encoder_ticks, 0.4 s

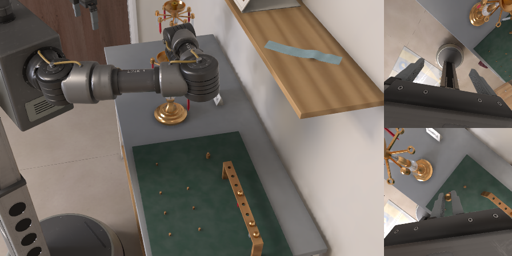R joints 98 48 -98 120 -72 -12 -43, 521 -267 293, 31 13 -94, 40 -92 0, 17. L joints 134 20 -101 130 -65 34 -157, 368 120 464, 0 0 -100, 0 -100 0, 110. Torso joints 863. Base. Camera -323 -1255 1312, 49 56 -68, 76 -65 1
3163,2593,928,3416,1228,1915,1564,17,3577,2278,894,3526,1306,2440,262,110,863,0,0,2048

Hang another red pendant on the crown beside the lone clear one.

3263,2389,867,3409,1250,1956,1771,0,3578,2278,894,3525,1306,2441,261,110,863,0,0,2048
